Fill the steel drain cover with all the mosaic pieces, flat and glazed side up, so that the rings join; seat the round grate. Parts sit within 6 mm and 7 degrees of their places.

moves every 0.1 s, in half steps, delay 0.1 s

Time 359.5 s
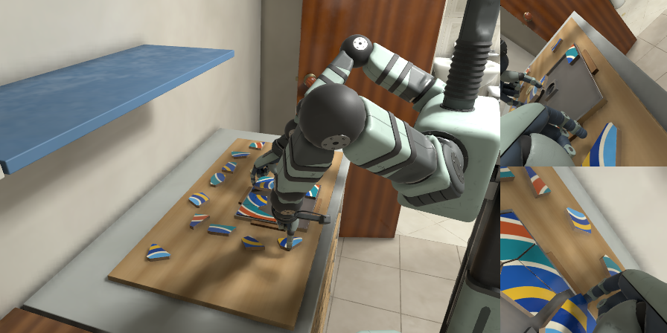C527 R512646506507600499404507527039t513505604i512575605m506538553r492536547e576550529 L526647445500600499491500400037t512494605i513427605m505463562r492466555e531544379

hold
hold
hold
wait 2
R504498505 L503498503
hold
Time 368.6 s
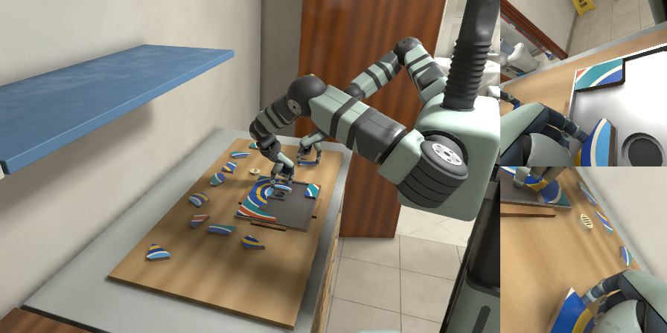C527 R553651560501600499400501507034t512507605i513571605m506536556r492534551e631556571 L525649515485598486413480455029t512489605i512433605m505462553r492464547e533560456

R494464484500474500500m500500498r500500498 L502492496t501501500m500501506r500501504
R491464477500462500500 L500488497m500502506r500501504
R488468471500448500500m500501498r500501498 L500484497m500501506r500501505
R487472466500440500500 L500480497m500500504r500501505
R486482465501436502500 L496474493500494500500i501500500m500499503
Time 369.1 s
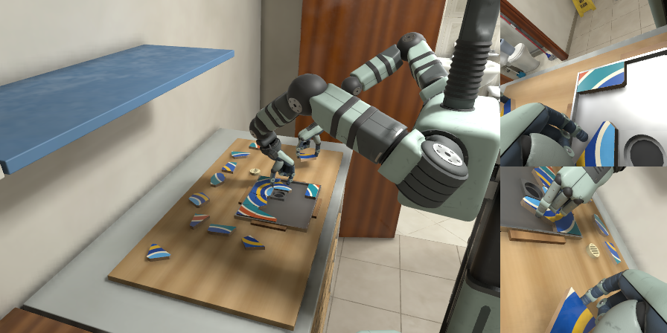C527 R551642554501600499404500471034t512507605i513571605m506537553r492535548e630552569 L525647515485598486413480455030t512490605i512431605m505464560r492466552e533558455

R485492463500434500500 L490470488499486498500t500501500i501498500
R485498463500434500500r500501499 L482474479497476497500t500504500i500495500r500500501
R485498463500434500500 L473482471497466497500
R485498463500434500500 L463490463499456496500i500497500
R485498463500434500500 L458496457500448494500t500502500
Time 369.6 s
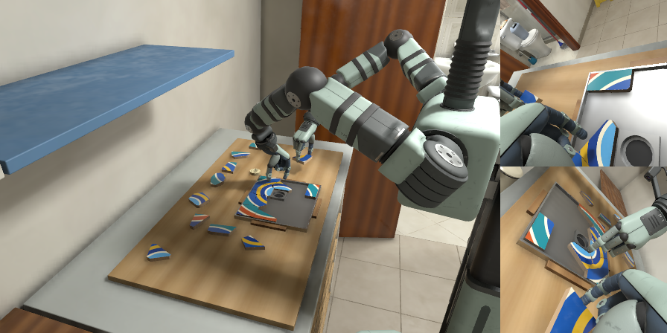C527 R546641545500600500440500420035t512507605i513571605m506537553r492536547e614550565 L520641510490598482425481437036t512494605i512427605m505463562r492466555e529553447

R486498462500434500500 L454500452500442494500
R486498462500434500500 L453498451500440494500e467500436
R485498463500434500500 L454498452500442494500
R485498463500434500500 L453498451500442494500
R487498463500436500500 L453498451500442494500
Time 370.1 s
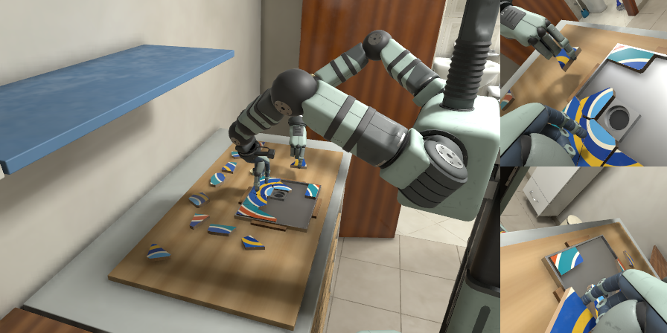C527 R541641536500600499501499400035t512507605i513571605m506537553r492536547e595550554 L507641498506598482469484406038t512495605i513427605m505463562r492466555e522551428

R487500463500436500500 L453498451503442495500
R486498465500434500500 L454498452505440496500
R486500465500434500500 L456500451505440496500
R487506466500436500500 L455500449505442496500
R489512468500438500500 L455498449503442497500
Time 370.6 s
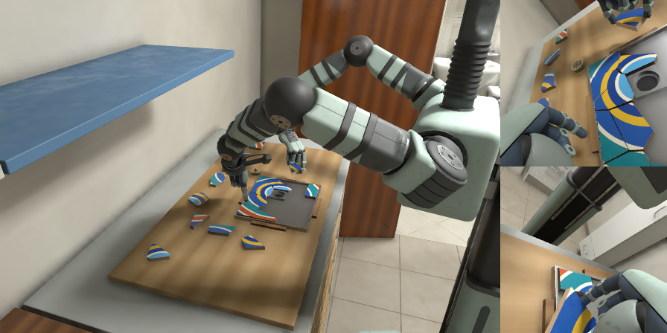C527 R537641526500600499560499420035t512507605i513571605m506537553r492536547e578553536 L494641485519598493525488404038t512495605i513427605m505463562r492466555e519551411

R490518472501446502500 L457498452503442497500
R492522478500456500500 L457498452506442498500e497510456
R496520485500470500500 L456498454506442498500e498512457
R498516491501482502500 L458498454504442499500
R500508497 L458498454506442500500
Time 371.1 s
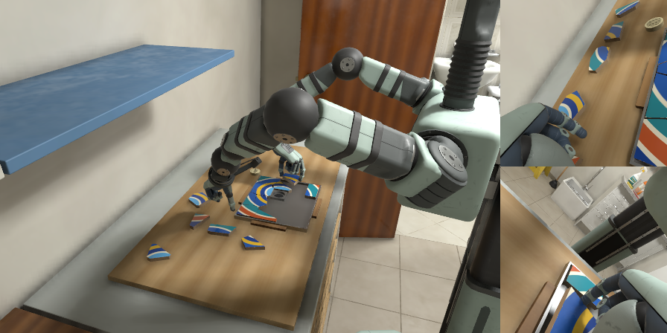C527 R534647519501600499588499453035t512507605i513571605m506537553r492536547e570558523 L479641470521597511576491436038t512495605i513427605m505463562r492466555e519552399

R503500500500498500500 L458498454506442500500
L458498454504440502500
L458498454504440502500
L460500453505442503500
L460500453505442503500
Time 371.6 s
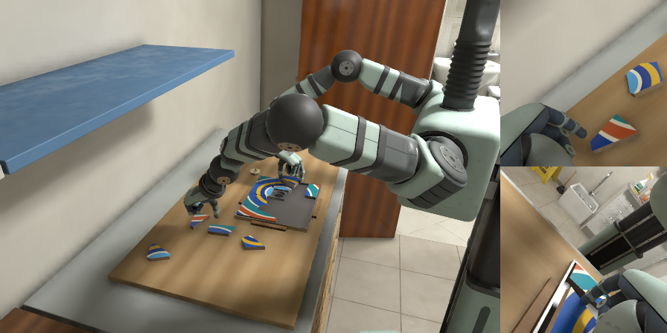C527 R534647519501600499589499454035t512507605i513571605m506537553r492536547e570558523 L467641458508596525599495487038t512495605i513427605m505463562r492466555e520552395

L460498453503440503500
L460498455503440503500
L461500457504442505500
L461500457502442506500
L461502457502442506500
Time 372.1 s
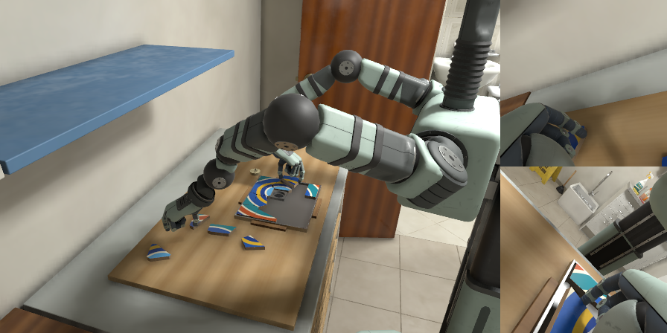C527 R534647519501600499589499454035t512507605i513571605m506537553r492536547e570558523 L455641446491595529593497537038t512495605i513427605m505463562r492466555e518554401

L462508459502444506500
L467518465501450504500
L475522471500460503500
L483520480500472503500
Rt502516499 L492514488500484503500
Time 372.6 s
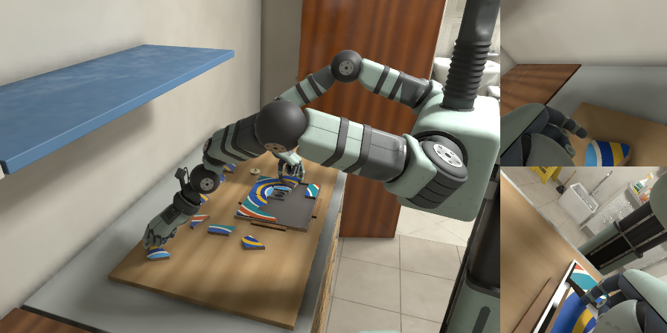C527 R533647519501600499589499454035t512507605i513571605m506537553r492536547e570558523 L445645436475594522567500575038t512495605i513427605m505463562r492466555e515561411

L498506494500492503500
hold
hold
R503500500
hold
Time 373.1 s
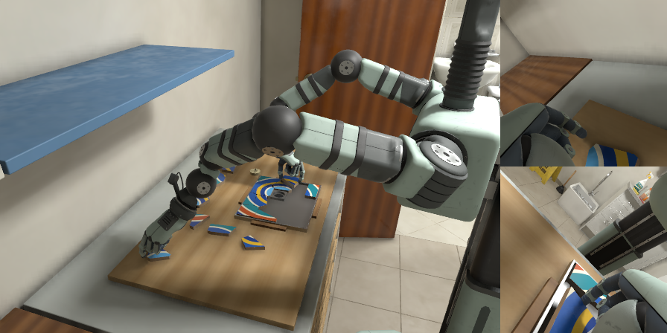C527 R534647519501600499589499454034t513507605i513571605m506537553r492536547e570558523 L444647435473594521562501578038t512495605i513427605m505463562r492466555e515562412

hold
R504500502 L504498502
R505500503 L505498503
hold
hold
R504498502
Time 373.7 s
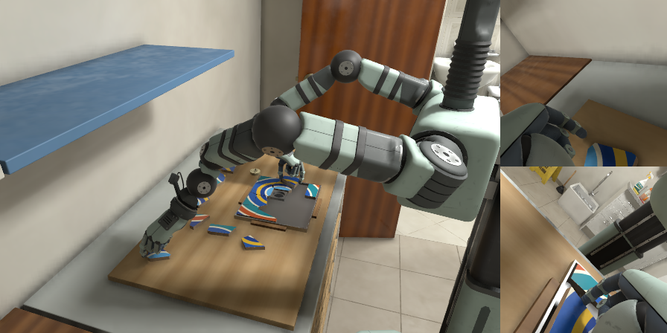C527 R534647520501600499589499454034t513507605i513571605m506537553r492536547e570558523 L444647435473594521563501578038t512495605i513427605m505463562r492466555e515562412

hold
R503500500 L503502500
R502504499498498501500 L502512499
R502506496 L500518497t500497500i500503500
R502506499 L502514499t500494500i500507500
R501502502 L503508500t500491500i500510500
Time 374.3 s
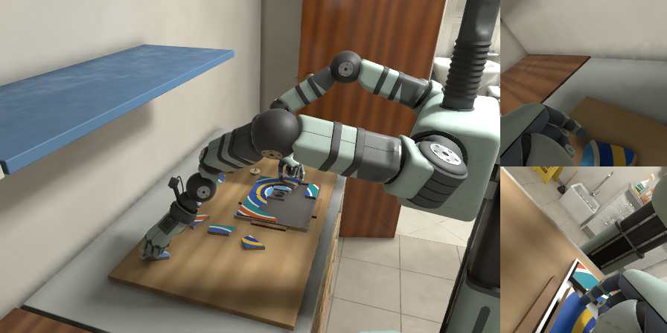C527 R533649519500600499589499454034t513507605i513571605m506537553r492536547e569559523 L443650435473594521563501578034t512493605i513429605m505463562r492466555e514565413

R498500504 Lt500489500i500510500
R497500505t500509500i500491500 L504498502t500497500i500504500
R498500507t500501500i500499500 Lt501492499i501508499m500500498r500500498
R500500506t500499500i500501500 Lt501487498i501514498m500500497
Lr500500497
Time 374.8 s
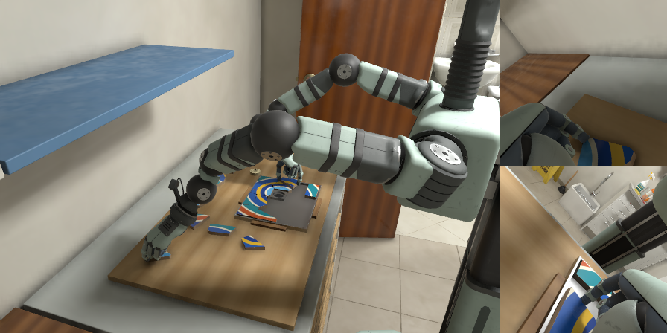C527 R532649520500600499589499454037t513506605i513573605m506537553r492536547e569561524 L444651435473594521563501578025t512487605i512436605m505463560r492466553e514565413

R503498500t500499500 Lt501485497i502516497m500500497
Rt500499500i500501500 Lr500500498
Rt500496500i500503500 L503496500m500500497r500500498
R503498500t500497500i500504500m500500501r500500501 L503492500r500500498e499506498
R503494500m500499505r500499504 L507484502500504500500
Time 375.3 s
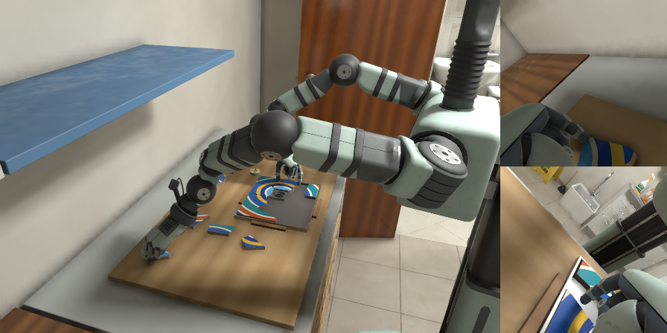C527 R532649520500600499589499454042t513503605i513576605m506537553r492536548e569561524 L444650435473594521563501578024t512486604i513436606m505463556r492466550e514565413

R503490500i500501500m500498506 L515474508498510501500m500500498r500500498
R503484500501502502500m500499506r500499505 L531466521498518501500
R500476503501508502500m500500505r500499504 L550464534498530501500
R494468508498520501500t500502500i500497500m500501504r500499504 L564464545497542503500m500499498r500499499
R486468512498532501500t500504500i500495500 L579466556498552504500
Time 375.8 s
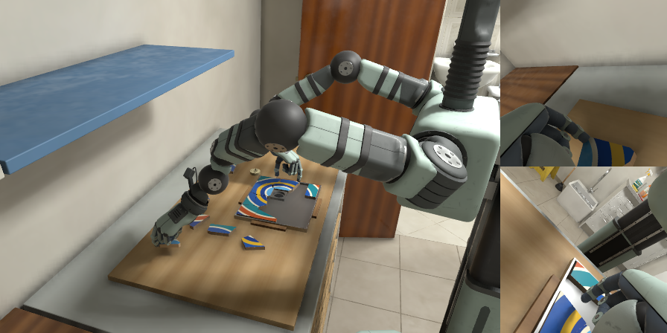C527 R531644521500600499585500448041t513502605i513576605m506536561r492534554e571558526 L453642442477594525579503561025t512486604i513436606m505463554r492466548e517556406

R479476518500544500500 L588474564498558504500
R473490520500554500500t500503500 L592486566498560504500
R468496524500560500500i500497500 L594496567500562506500r500499499e507494471
R465498524500564500500t500506500i500493500m500500498r500500499 L595498569500564506500e502502472
R464500523500564500500t499500500i499500500m499500500r500500501 L594498567500562506500
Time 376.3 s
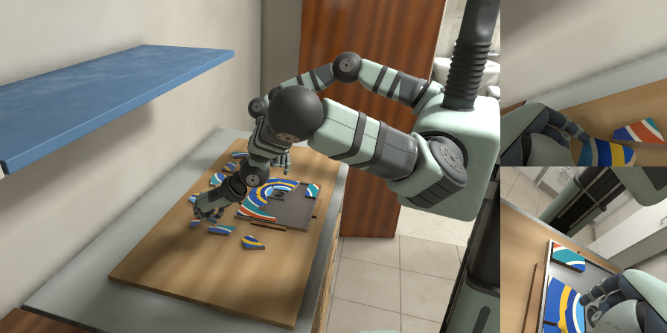C527 R522641527500600500548500412033t513507605i513569605m506537562r492534555e574563538 L479639460490594533599508507025t512486604i513436606m505462553r492464547e520550397

R467500523500564500500t499500500i500502500 L595498566501562504500
R468498524500566503500t500498500i500504500m500500501r500500501 L594498567501562504500
R465498524500566503500 L594496567502564506500
R465498524500564500500 L594498567504564505500
R465498524500564500500 L592498569505562503500e486526509
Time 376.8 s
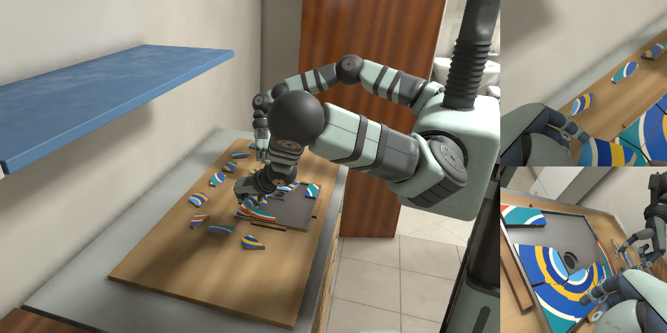C527 R512641534500600500487500401035t513507605i513572606m505537562r492534556e579566546 L505639479506593535585513450025t512486604i513436606m505462553r492464547e520552396

R464498523501564502500 L591502567505562503500e485526523
R466498521501564502500 L590508566504562505500e484526537
R467498523498564501500e513512518 L584514562503558503500
R465498524498566501500e507518515 L572520554504548502500
R465500524500566500500e502510506 L556522542504538502500
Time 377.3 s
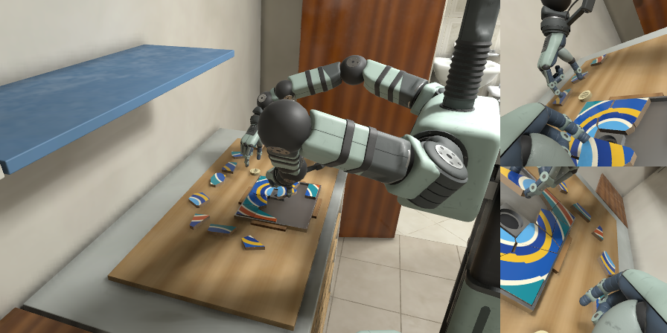C527 R501641540500600500430500428035t513507605i513572606m505537562r492534556e583568552 L529643496522593530546518413025t512486604i513436606m505462553r492464547e516559406

R466498521500564500500e496506498 L536520524503524500500t502485498
R464496520501564502500e492508494 L520512512502514499500
R466498521501564502500 L510504505
R466504521500564500500
R466514521500564500500
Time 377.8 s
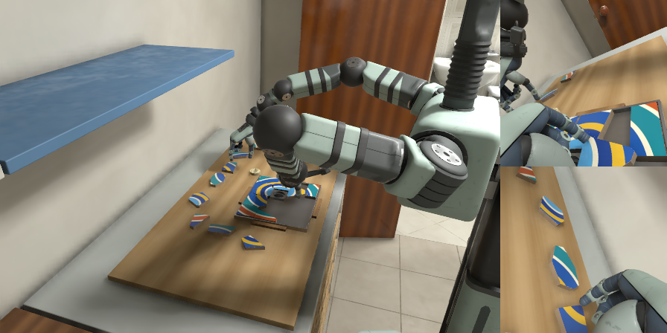C527 R491641547501600499402501483035t513507605i513572606m505537562r492534556e581569550 L535646500526592528534519408025t513487605i513436605m505462553r492464547e515562411

R467522520500558500500
R473524518501548502500
R482522513501538502500
R488516508498526501500
R495510504500514500500
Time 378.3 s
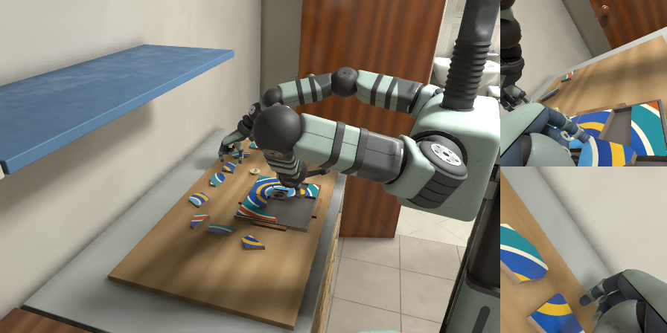C527 R484648552501600499403501525035t513507605i513572606m505537562r492534556e574576541 L534646500526592528535518408025t513487605i513436605m505462553r492464547e515562411

R501506502
hold
hold
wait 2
R504496499 L502500499
hold
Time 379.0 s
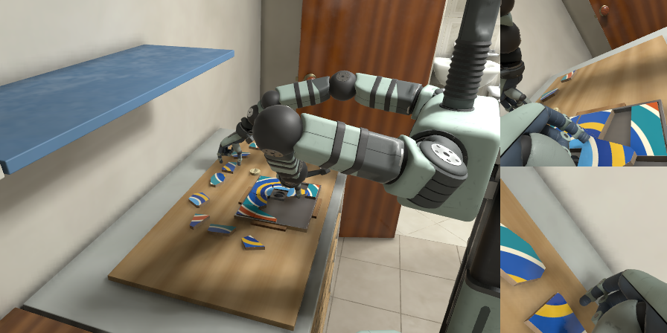C527 R483649552501600499404501527035t513507605i513572606m505537562r492534556e573577540 L534646500526592528535518408025t513487605i513436605m505462553r492464547e515562411

hold
hold
L499500498498498501500
L496500498496496501500
L499502498
L501504502
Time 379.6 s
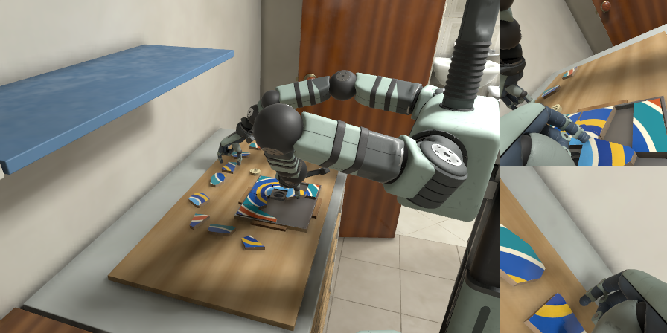C527 R483648552501600499404501527035t513507605i513572606m505537562r492534556e573576540 L533647500525593527536517408025t513487605i513436605m505462553r492464547e515561411

L503512500
L502514499
L502510499
L503506500
L503502503
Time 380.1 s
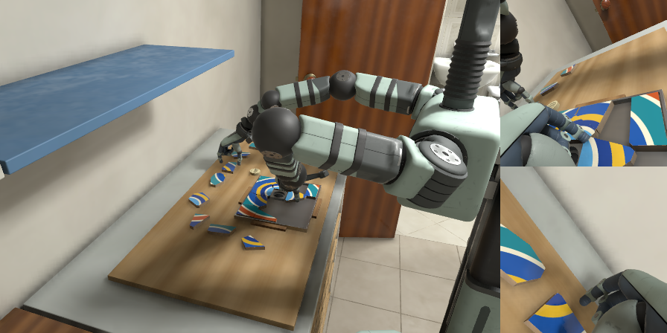C527 R483649552501600499404501527035t513507605i513572606m505537562r492534556e573576540 L533650500525593527536517408025t513487605i513436605m505462553r492464547e514564412

L502500509t501489498i500512498
R502508499498502501500 L501500510t500496500i500504500
R502518499t500501500i500499500 L501500507t500501500i501500500
R503518497t500504500i500495500 Li501499500
R504512499t500508500i500492500
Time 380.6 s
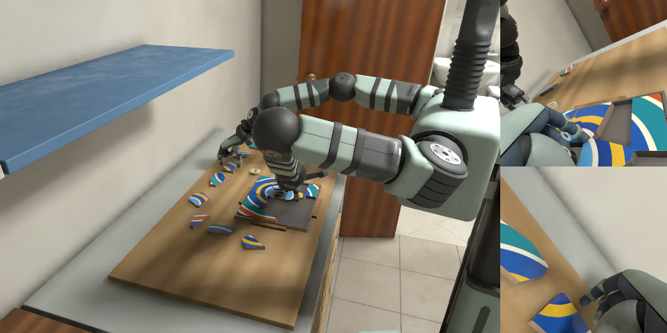C527 R483652552501600499404501527032t513509605i513569606m505537562r492534556e573579540 L533650502525593527536517408028t513488605i513434606m505462553r492464547e514564414

R504506499t500511500i500490500 Lt500501500i500499500
Rt500510500i500495500 L503498500t500503500i500497500
Rt500503500 Lt500505500i500495500
Rt500502499i500494499r500500499 L503496500i500496500
Rt500507498i501488498m500500498r500500498 L502492499t500502500i500498500m500501503r500501502
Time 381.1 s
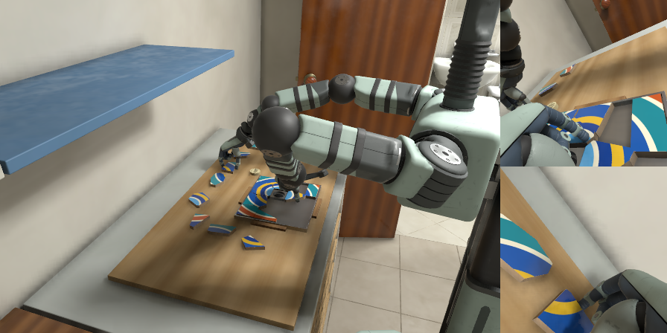C527 R483653552501600499404501527023t513514605i512563605m505537562r492534555e573579540 L533649502525593527536517408034t513493605i513430606m505462553r492464547e514564414

Rt501513497i502484496m500500497r500500497 L502488499t500499500m500501505r500501504
Ri502486497 L503486500m500501506r500502505
Rt501516497i501485497m500500497r500500498 L500482500m500500505r500501505
R503494500i501486497r500500498 L492474499498498501500m500500504r500501504
R504488499m500500497r500500498 L480470498497494503500t500502500i500498500m500500503r500500503
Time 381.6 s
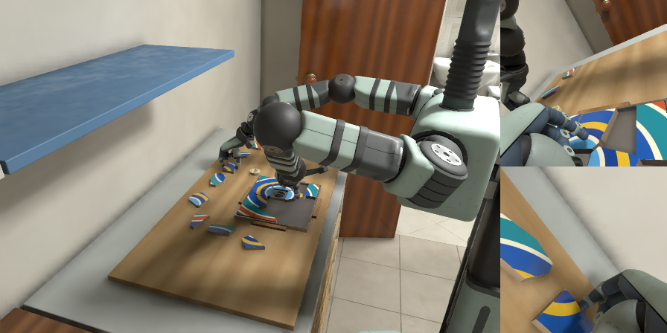C527 R483652552501600499404501527022t513515604i512562605m506537558r492534552e573579540 L532644502524593527537516409033t513492605i513430606m505463561r492466554e515560413

R513478494r500500498 L458474496494486505500t500506500i500494500
R525470487502502499500 L436480496492480506500t500509500i500491500
R543466474m500500498r500500498 L418488496488476508500t500508500i500492500m500500501
R560466462499504498500e534460540 L403496493486472509500
R576468454497506497500e541462542 L395498494485470510500t500503500
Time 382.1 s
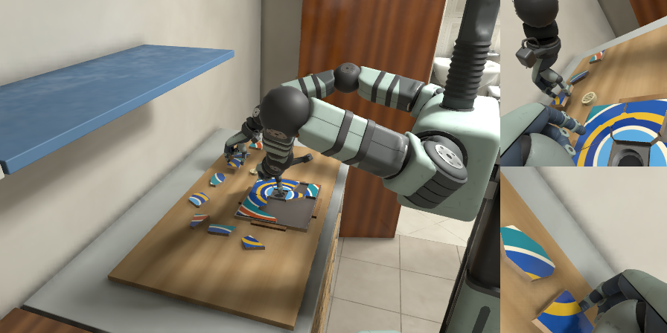C527 R491645546501600499404501529022t513515604i512562605m506537555r492534549e579570547 L512641501514596522553512416046t513501605i513420606m505463562r492466555e518553414

R590472445499506496500t501515497m500500498r500501498e541462536 L392498497484470509500
R595484438499506496500e535468526 L391500495484468509500
R596496437499506496500e530476520 L391502492482468507500
R596500437499506496500e520482512 L393504494484470506500
R596502437499506496500m500501499r500501499e511484504 L397510496484470506500
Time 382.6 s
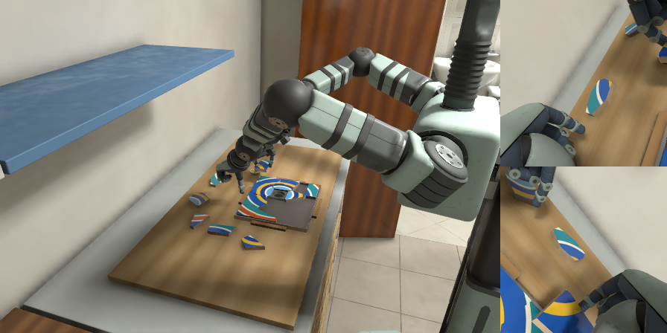C527 R517641530504600498406504535022t513515604i512562605m506537553r492535547e589561555 L481641499503600509575504434048t513502605i513420606m505463562r492466555e519554424

R596504437499506493500e503486497 L412520496485474504500
R592506441499506493500 L426522497488478505500
R581514447499506496500 L449520496491484502500
R568522456 L472514498496492501500
R547522468500502497500 L487508498498496501500
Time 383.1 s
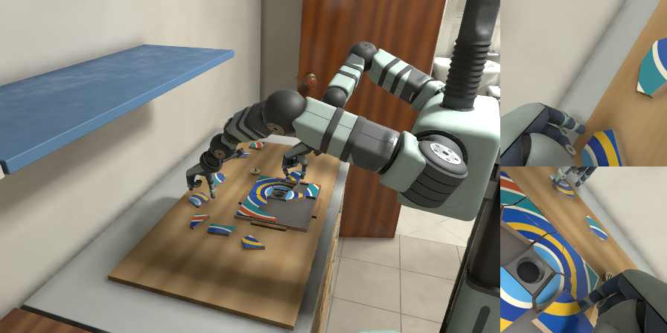C527 R539644515507600497408507539022t513515604i512562605m506538552r492536547e588557552 L463647499500600499586500449048t513502605i513420606m505463562r492466555e520563436

R529516481500502497500
R514508491499502498500
R506502498
hold
hold
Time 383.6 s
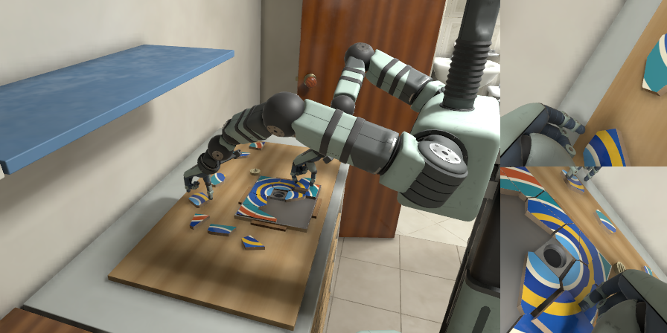C527 R543646513508600497409509540022t513515604i512562605m506538552r492536547e586558550 L462647499500600499586500449048t513502605i513420606m505463562r492466555e520563436

hold
hold
hold
R500500497
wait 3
R508484509500496500500 L513484500t500497500i500502500
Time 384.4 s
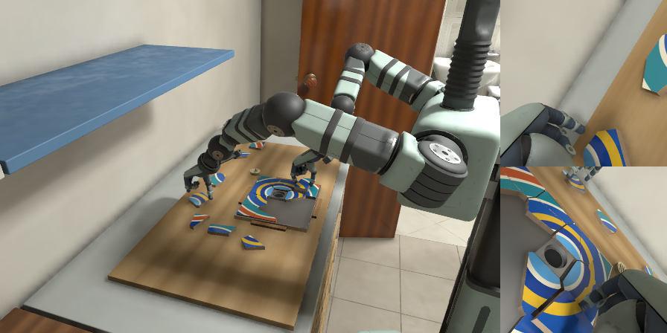C527 R543646513508600497409509540022t513515604i512562605m506538552r492536547e585558550 L462647498500600499586500449048t513502605i513420606m505463562r492466555e520563436

R514470520501492502500t500515498 L527470504500498500500t500494500i500506500
R527468538500486503500 L546468508500496500500t500491500i500509500
R538470557500480503500e594512577 L566474513500494500500t500490500i500510500
R546480576501474504500 L585484517500490500500t500490500i500510500
R554488588502468506500 L599494518500488500500t500491500i500510500e517480517
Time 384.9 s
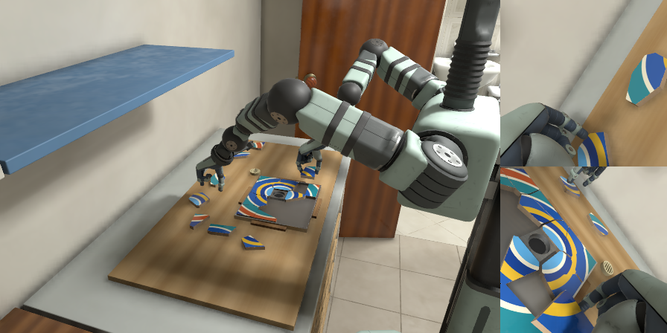C527 R550640525506600498404506526022t512515605i512562605m506538552r492536547e607558566 L476641501500600500589500454031t513491605i513431606m505463562r492466555e523554436

R556482591500466506500 L605498519498488501500t500492500i500511500
R554472588500466506500 L606498517500490500500t500492500i500511500
R547470578501470504500 L608498516500490500500t500491500i499506500
R539474564501476504500 L607500515500488500500t500490500i500506500
R525482545500484503500 L604500514500488500500t500498499i500505499
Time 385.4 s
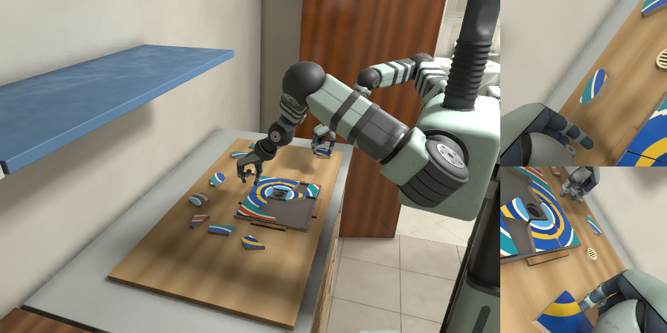C527 R564633548501600499400501497022t512515605i512562605m506538552r492536547e649572575 L506641506498600499593501464012t513478605i513444606m505463562r492466555e531549446

R515488524501490502500 L604500517499488498500t500494498i501511497m500500498r500500499
R508494509 L602506516499488498500t500498500i500502500m499500500r500500501
L601512514500490500500t500498500i500501500m500500501
L588518512502490499500t501494499i501504499m500500499r500500499
L573524509502492499500t500499500i500498500m501500500r499500500
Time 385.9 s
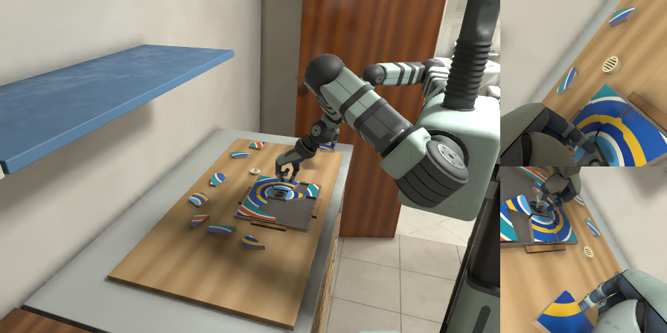C527 R566632552500600499400500493022t512515605i512562605m506538552r492536547e654574574 L533643511499600499596501474004t513473604i514451605m505463562r492466555e545550461

L550522507500494500500r499500500e523528533
L529516504m500500501r500500501e507528520
L513508500e499518508
L503502497
L500504497
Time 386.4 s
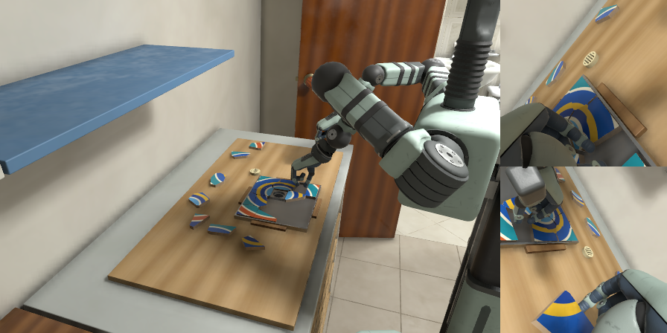C527 R566632552500600499400500493022t512515605i512562605m506538552r492536547e654574574 L540647512499600499597501476005t513473604i513448605m505463562r492466556e548555466

L500508497
L500510497
L500508497e493516504
L505504496e494512502
L506500495e500506503
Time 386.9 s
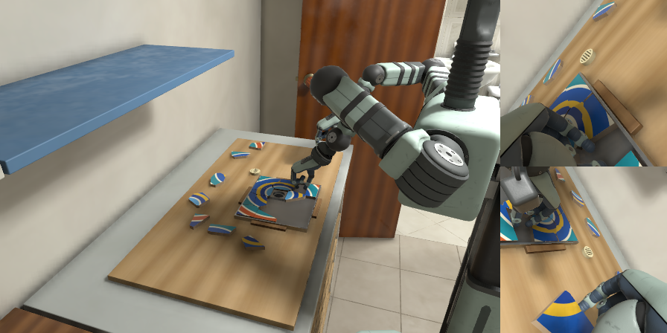C527 R566632552500600499400500493022t512515605i512562605m506538552r492536547e654574574 L541650512499600499597501476005t513473604i513448605m505463562r492466556e547557467

L506500495
L506500495
Lt499502501
L505498496t499504501
hold
L503498497t499506501
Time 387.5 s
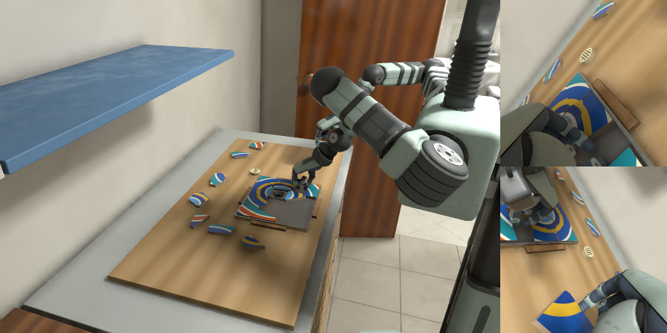C527 R566632552500600499400500493022t512515605i512562605m506538552r492536547e654574574 L541650512499600499597501476002t513470604i513448605m505463562r492466556e547557467

L502494499t498506501
L500488497t498507501
L499474498e505478493
L499462498t499507501
L499466498t500503501
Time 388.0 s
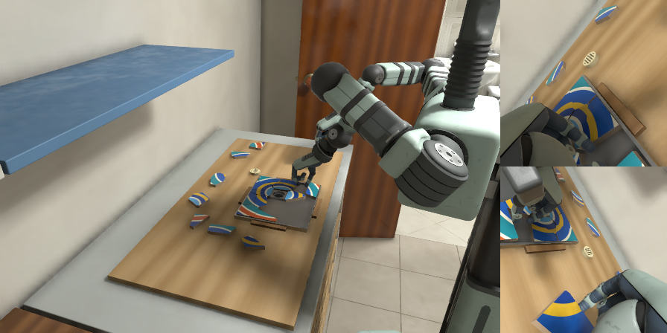C527 R566632552500600499400500493022t512515605i512562605m506538552r492536547e654574574 L541644512499600499597501476009t512477605i513448605m505463562r492466556e548553465

L497478497t501498500
L500488497
hold
L500498497
Lt500499500
hold
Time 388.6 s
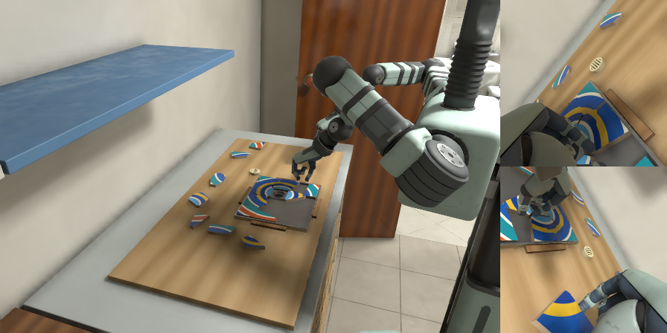C527 R566632552500600499400500493022t512515605i512562605m506538552r492536547e654574574 L541642512499600499597501476006t513474605i513448605m505463562r492466556e548551464

hold
L499500496
hold
R500498497
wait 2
R500498497 L500494497500504500500
L502492499500512500500
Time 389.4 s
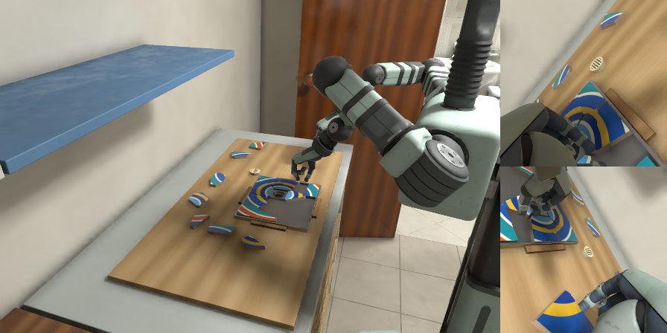C527 R565632552500600499400500493022t512515605i512562605m506538552r492536547e653574574 L541641512499600499596501474006t513474605i513448605m505463562r492466556e547551464

L503494497500522500500
L503496497500534500500
L503498500502544499500
L503500500502550499500
L503506500500552500500
